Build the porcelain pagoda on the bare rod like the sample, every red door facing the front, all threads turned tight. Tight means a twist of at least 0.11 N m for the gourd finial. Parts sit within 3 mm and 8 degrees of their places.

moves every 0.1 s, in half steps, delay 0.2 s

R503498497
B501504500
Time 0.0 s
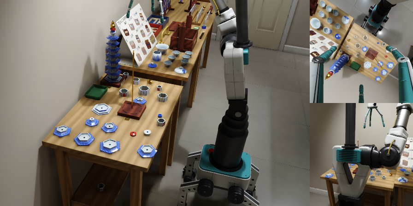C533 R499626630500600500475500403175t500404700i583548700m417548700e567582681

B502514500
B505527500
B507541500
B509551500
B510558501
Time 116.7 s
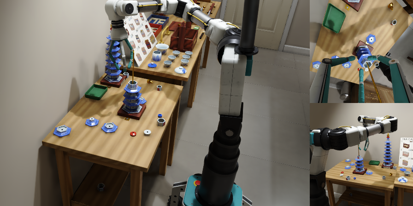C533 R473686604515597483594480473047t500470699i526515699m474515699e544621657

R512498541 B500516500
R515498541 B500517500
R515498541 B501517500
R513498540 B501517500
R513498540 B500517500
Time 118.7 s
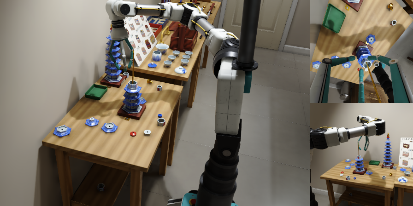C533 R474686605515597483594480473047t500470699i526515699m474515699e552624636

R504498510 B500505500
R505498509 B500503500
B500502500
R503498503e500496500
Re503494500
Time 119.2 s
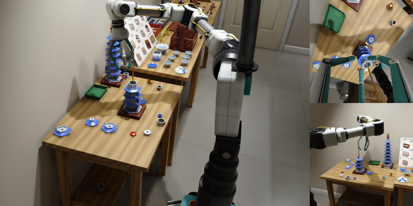C533 R473686605515597483594480474047t500470699i526515699m474515699e552625635

hold
hold
hold
R501498499
hold
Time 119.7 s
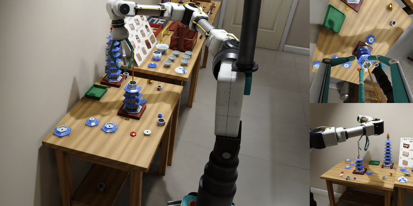C533 R474686605515597483594481473047t500470699i526515699m474515699e553624634

hold
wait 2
Re501484499
Re502464496
Re503450494
Re502448490
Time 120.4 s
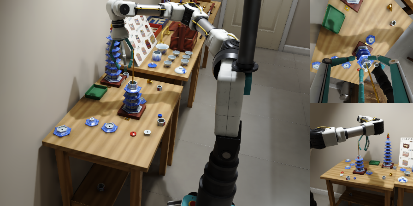C533 R474686605516597483594480474047t500470699i526515699m474515699e553621634

Re502450490
Re499446487
Re500446486
hold
hold
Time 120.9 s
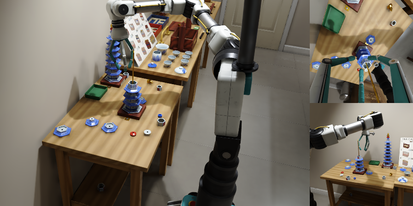C533 R474686605516597483594480474047t500470699i526515699m474515699e553610632

hold
hold
hold
R482514490503506500500t500497500i502501500m498502500
R459534478504512502500t500492500i507504500m493504500e458502482
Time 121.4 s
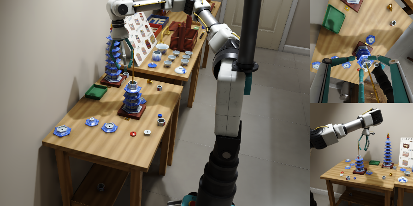C533 R474686605515597483594481473047t500470699i526515699m474515699e554607631

R433556465507520502500t500492500m493504500
R416566453510526502500
R407566440511530503500
R404564429511530503500i501500500e402514441
R403558419511530506500e404514437
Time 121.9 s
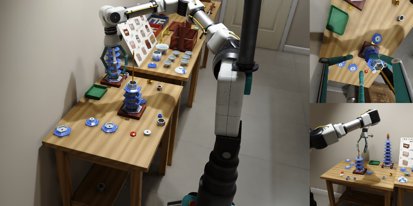C533 R460696599513598486590482460063t500462699i532519699m467519699e540609625

R406552410511530506500e407512432
R409546405511532506500
R410542400510532504500
R410536398508532506500e414524413
R413534395508530506500e417524405
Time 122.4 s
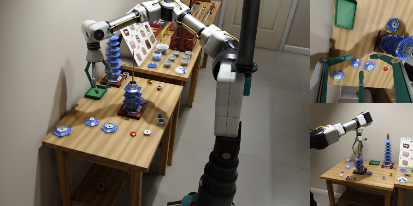C533 R438709580508599492578488438063t500462699i533519699m467519699e521611611

R415532394510530507500e420522396
R416534392510530507500e424532392
R413534392507530507500e429538385
R415532394507530507500
R420540399507528507500
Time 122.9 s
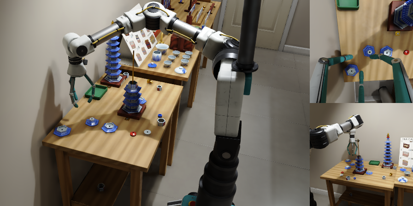C533 R421715562504600496565495424063t500462699i533519699m467519699e504616590

R430548409507526507500
R450554434504518507500
R471554461
R489538483
R497520494501502501500
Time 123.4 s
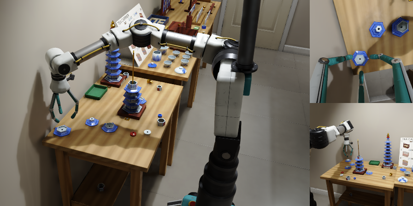C533 R407726546500600500552500415063t500462699i533519699m467519699e494627569

hold
hold
hold
hold
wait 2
R504496499
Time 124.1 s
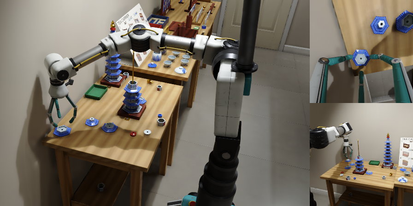C533 R407728545499600500552500414063t500462699i533519699m467519699e494630568

Re500500494
hold
hold
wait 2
R504524499499502501500
R507548499
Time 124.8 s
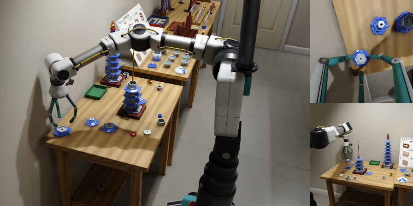C533 R407728545499600500552500414063t500462699i533519699m467519699e494629568

R508562500
R506554500
R503534500500500500500
R503516497
hold
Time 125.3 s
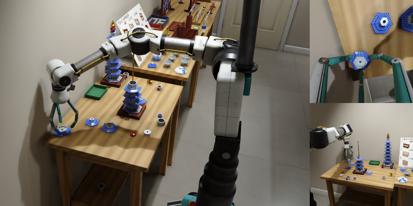C533 R408738546499600499551500414063t500462699i533519699m467519699e494635568

Rt500503500i498499500m502499500
Rt500508500i493496500m507496500
Rt500512500i490494500m510494500
Rt500512500i490494500m510494500
Rt500507500i490494500m498501500
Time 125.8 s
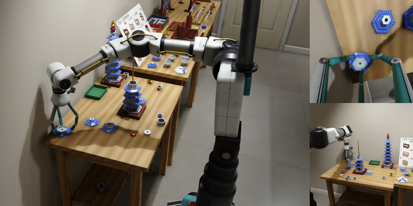C533 R408739546499600499551500414053t500468699i528516699m471517700e494636567

Rt500498500i490494500
Rt500502499i499499499m504497499
Rt500508498i496497498m511493498
Rt500513497i494496497m514492497
Ri491495497m511492497
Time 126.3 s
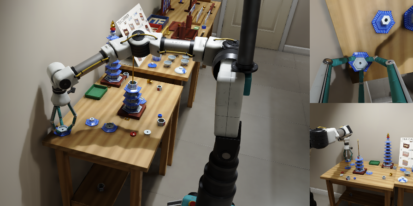C533 R408739546499600499551500414041t500472700i519511699m473516700e494636567

Rt500508498i493495498m509492498
Rt500506499i495496498m507492498
hold
Rt500507498
hold
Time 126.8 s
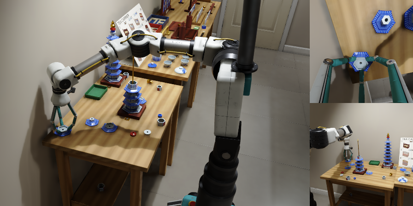C533 R408739546499600499551500414040t500474699i519511699m474516700e494636567

hold
R501480499t500509498i494495498m509491497e500488492
R504458499t500510498i493494498m510491497
R507428502500498500500i492494497m511490497
R514404506500496500500
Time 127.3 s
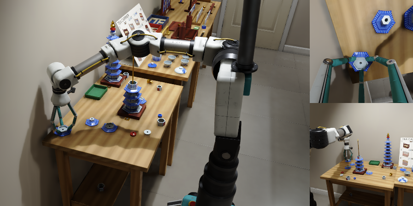C533 R408737546499600499551500414040t500474699i519511699m474515700e494633568

R527388516500490500500e517428547
R540382525500484500500i493494498e528416561
R554378534500478500500e538414574
R563380540500474500500e548414579
R566380542500472500500e552422577
